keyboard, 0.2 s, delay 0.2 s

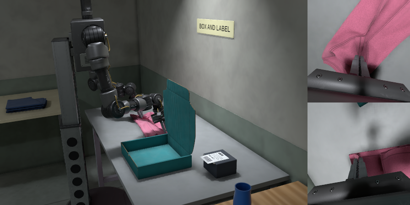R 41 754 1788, 28 96 -4, -93 26 -24, 3. L -118 747 2049, 30 95 4, -66 24 -71, 3. Base. Camera 781, -1 30 95, 100 4 0

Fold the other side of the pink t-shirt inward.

R> x3 L> x3
